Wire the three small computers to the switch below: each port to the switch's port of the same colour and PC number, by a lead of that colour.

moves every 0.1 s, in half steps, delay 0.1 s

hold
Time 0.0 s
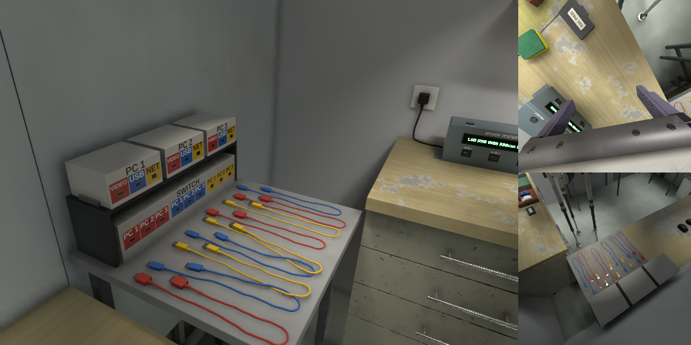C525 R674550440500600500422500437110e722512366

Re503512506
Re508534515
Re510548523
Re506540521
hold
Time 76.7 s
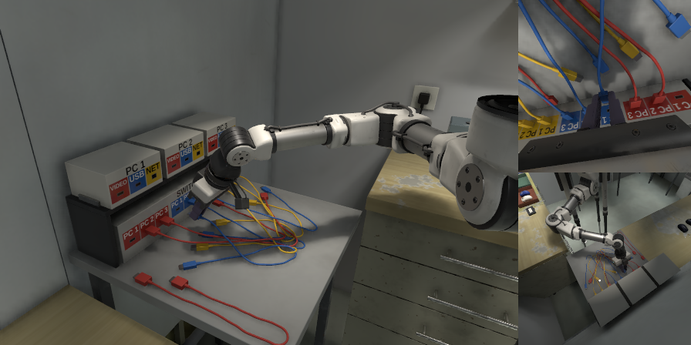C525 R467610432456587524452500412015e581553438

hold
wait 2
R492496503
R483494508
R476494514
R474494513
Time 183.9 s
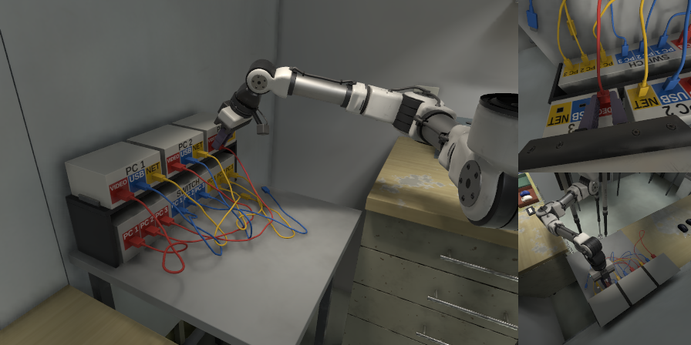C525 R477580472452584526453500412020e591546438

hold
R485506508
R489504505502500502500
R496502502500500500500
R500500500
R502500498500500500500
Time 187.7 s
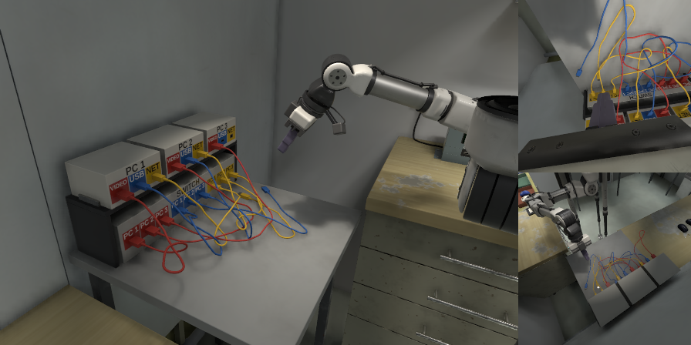C525 R519576456455587521458501409000e631548425

R452500551500532500500e446476530
R453514547500526500500e445488528
R459536540500516500500e457506522
R462562534500508500500
R462580534
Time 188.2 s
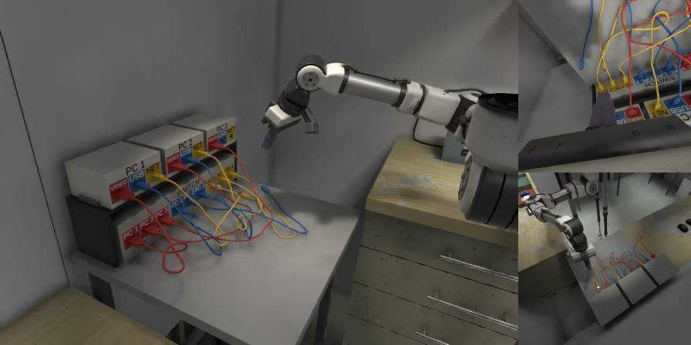C525 R508579467461587530440501420000e618545432

R460592532
R460594532e461544510
R458592532e461540508
R460590532e455540507
R465582528e461540504
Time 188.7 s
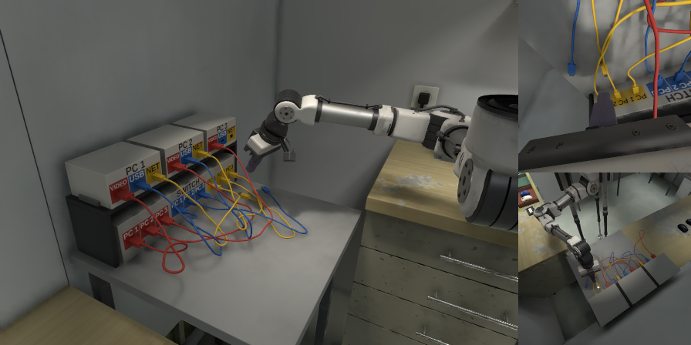C525 R499598475461587531439500421000e608556435

R471568523e466534502
R483546512e480524500
R494526501e492514499
R510510485e515506496
R521502474
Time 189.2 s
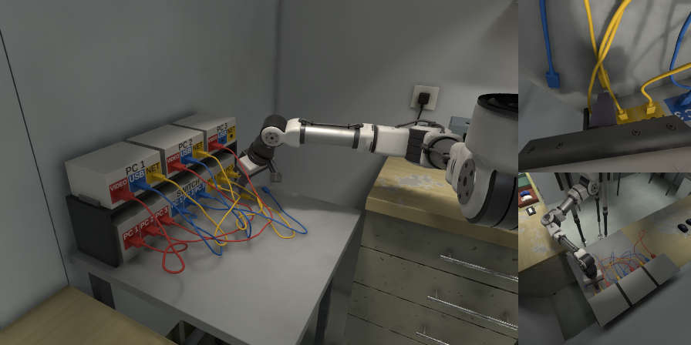C525 R491616480461587531439500421000e601563435

R523500470
R519500474500500500525
R512500485
hold
hold
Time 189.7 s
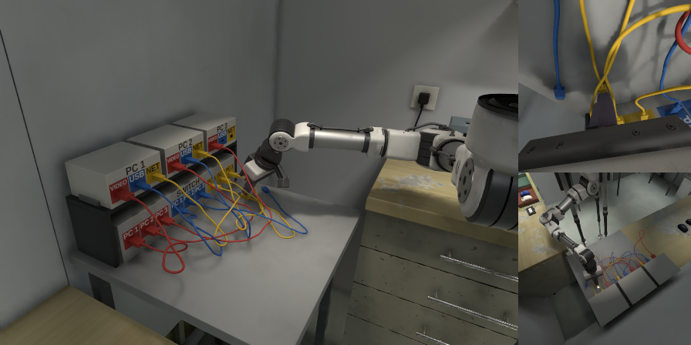C525 R496616474461587531439501421000e607564433

hold
hold
hold
hold
hold
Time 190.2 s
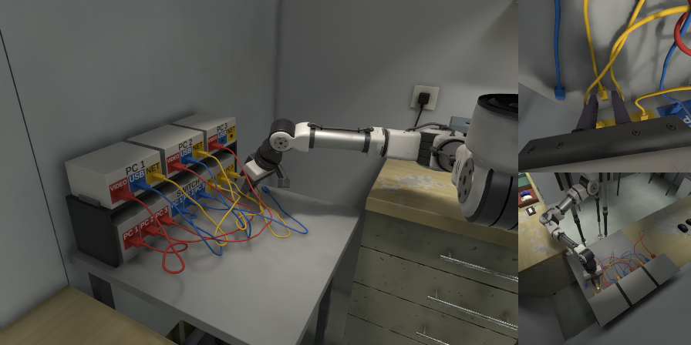C525 R496616474461587531439501421025e607564433

hold
R500506502
R500514504
R498518504
R498516502500502500500
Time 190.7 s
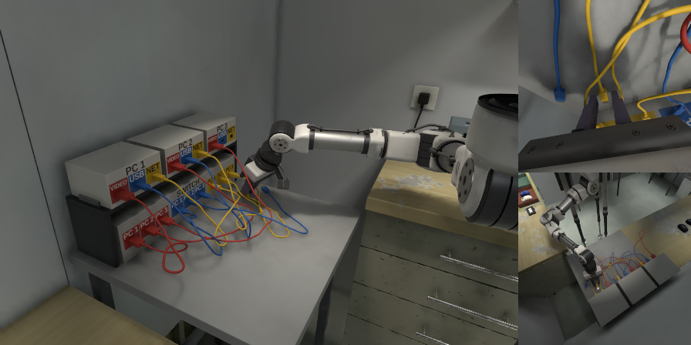C525 R496618475461587531439501421025e607565433

hold
R500504500
hold
R500500500500500500475
R500500500
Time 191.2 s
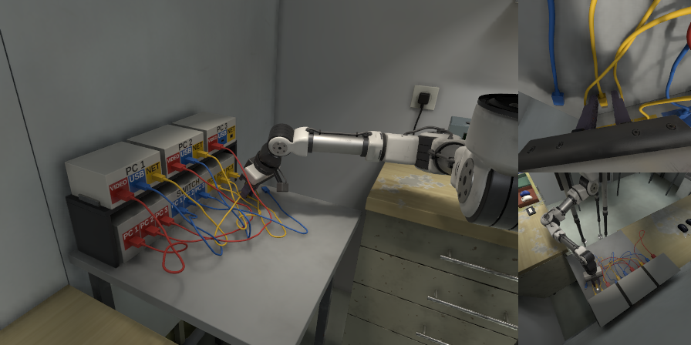C525 R496620475461587531438501422025e606566433

hold
hold
hold
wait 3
R500486500
R502466500e504478504
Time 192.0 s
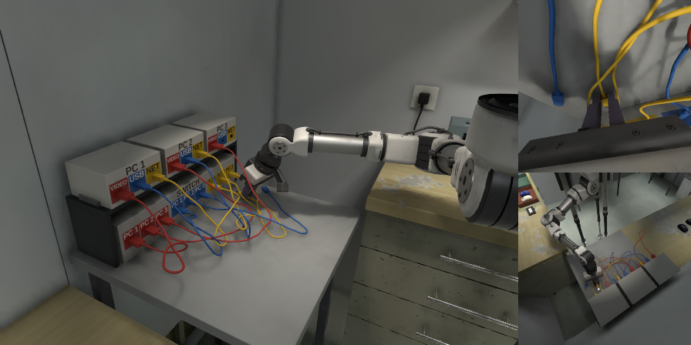C525 R496620475461587531438501422013e606566433

R506436501e507460507
R512412501500498500500e513452505
R523396509498492500500e520450502
R535394516498486500500e530448497
R537400526500480500500e531450495
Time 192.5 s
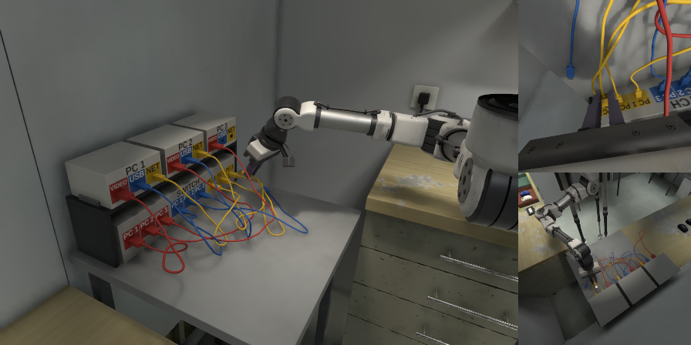C525 R499600476460587530441500419013e609557434

R533412532500478500500
R508434539500484500500
R482456540500490500500
R466480535
R471492525
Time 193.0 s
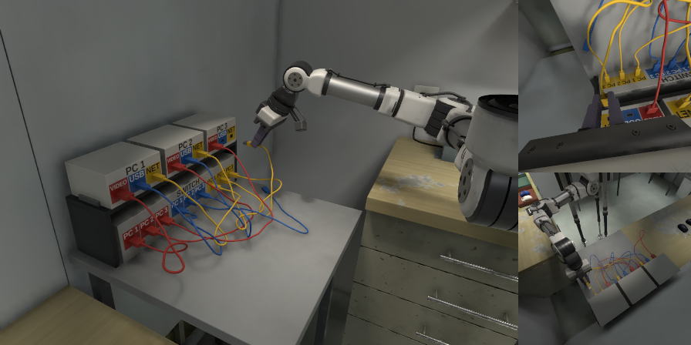C525 R501582485456587524453500412013e610548435

R483498512
R493500505
hold
hold
hold
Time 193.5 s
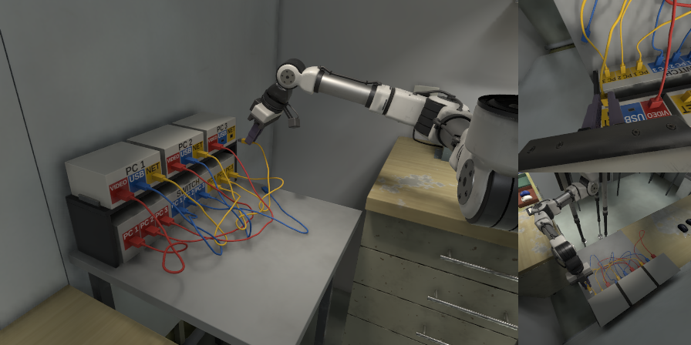C525 R498582487456587524452500412013e605548436

R494496503
R487492509
R481492510
R481494510
R483498510e481492504
R485498508e486494502
